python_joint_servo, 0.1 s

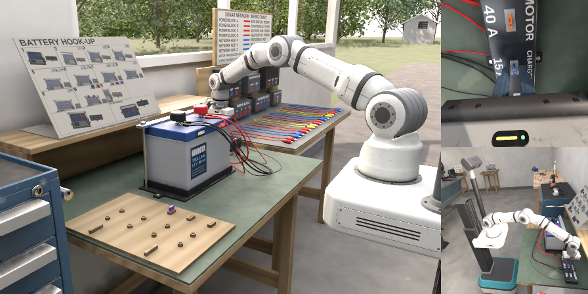R joints 22 66 51 0 63 -112, 738 -268 71, 0 0 -100, 100 1 0, 16. Torso joints 467. Base. Camera -48 1008 487, 50 -82 -30, -85 -52 1
arm.servo_j([0.377, 1.145, 0.894, 0.004, 1.099, -1.959])
arm.gripper.move(0.016)
torso.move(0.467)
base.move(0.000, 0.000, 0.000)

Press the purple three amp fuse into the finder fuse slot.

arm.servo_j([0.360, 1.046, 0.963, 0.003, 1.129, -1.822])
